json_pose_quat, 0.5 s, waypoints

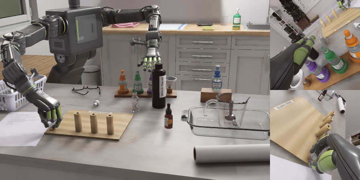R 488 -625 31, -1 1 -100, 91 41 -1, 16, tips 15 29 124, 24 61 125, 7 59 126, -10 40 66, -21 39 59. L 568 -96 92, 16 -27 -95, -47 83 -31, 29, tips 56 -104 74, 27 -143 97, 5 -153 102, -17 -145 97, -40 -122 85. Base. Camera 1344 -1300 512, -55 77 -32, 82 57 -3
{"right": {"position": [0.488, -0.625, 0.031], "rotation": [0.006, -0.541, -0.841, 0.001], "gripper": 0.016, "thumb": [0.015, 0.029, 0.124], "index": [0.024, 0.061, 0.125], "middle": [0.007, 0.059, 0.126], "ring": [-0.010, 0.040, 0.066], "little": [-0.021, 0.039, 0.059]}, "left": {"position": [0.568, -0.096, 0.092], "rotation": [0.043, -0.250, 0.955, -0.153], "gripper": 0.029, "thumb": [0.056, -0.104, 0.074], "index": [0.027, -0.143, 0.097], "middle": [0.005, -0.153, 0.102], "ring": [-0.017, -0.145, 0.097], "little": [-0.040, -0.122, 0.085]}, "base": [0.000, 0.000, 0.000]}

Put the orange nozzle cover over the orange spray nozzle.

{"right": {"position": [0.486, -0.596, 0.068], "rotation": [0.005, -0.540, -0.842, 0.000], "gripper": 0.000, "thumb": [0.016, 0.043, 0.121], "index": [0.023, 0.053, 0.123], "middle": [0.006, 0.054, 0.123], "ring": [-0.010, 0.040, 0.062], "little": [-0.020, 0.040, 0.056]}, "left": {"position": [0.568, -0.095, 0.092], "rotation": [0.046, -0.249, 0.955, -0.152], "thumb": [0.056, -0.103, 0.074], "ring": [-0.017, -0.144, 0.098]}}
